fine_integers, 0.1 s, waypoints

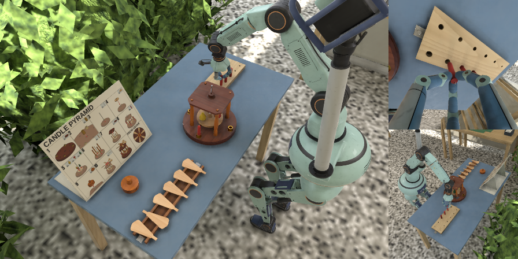R 491 -100 98, 0 -28 -96, 0 -96 28, 9, tips 0 -11 146, 11 7 146, -11 6 146. Base. Camera -79 1065 1186, 34 -55 -76, -84 -54 1
49064,-10030,9761,28611,-42,15,859,0,-1148,14574,1104,675,14575,-1104,582,14556,0,0,0

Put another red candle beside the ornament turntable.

47805,-9892,11458,28608,-38,9,0,0,-83,13939,-396,-189,13663,401,-240,13651,32,-5,-1
